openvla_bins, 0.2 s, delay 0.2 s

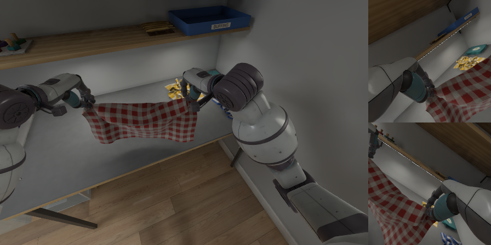R 19 -100 559, -17 34 93, -39 -89 25, 0, tips 22 59 151, 31 74 154, 6 50 149. L -355 -78 538, 1 31 95, -1 95 -31, 0, tips 20 -47 153, 30 -64 155, 6 -62 152. Base. Head -6 49. Camera 1494, 0 -66 -75

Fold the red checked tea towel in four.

128 128 127 128 128 128 0 128 128 128 128 128 128 128 128 128 128 128 127 128 128 128 0 128 128 128 128 128 128 128 128 128 128 128 128 128 128
